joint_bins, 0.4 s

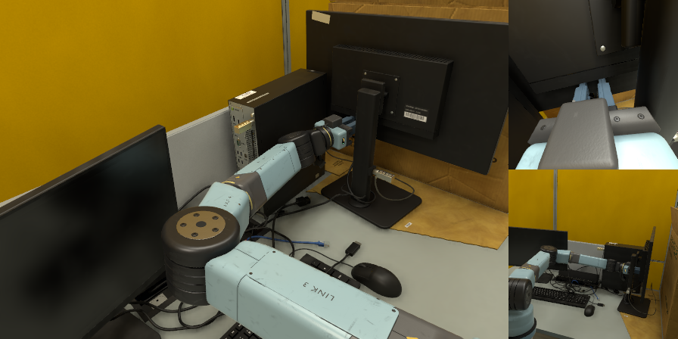R joints -17 87 -82 91 -22 28 111, 779 -523 224, -17 -99 3, -99 17 0, 20. Camera 290 286 666, 65 -54 -53, -68 -72 -9

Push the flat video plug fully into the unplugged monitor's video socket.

128 127 127 128 128 128 128 0
